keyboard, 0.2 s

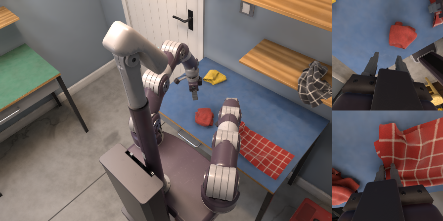R 242 1293 921, 5 100 -1, 70 -4 -71, 18. L 58 1145 1079, 7 100 -1, -1 -1 -100, 50. Base. Camera 2066, -7 76 65, 100 9 0

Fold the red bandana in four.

R> d3 s2 x8
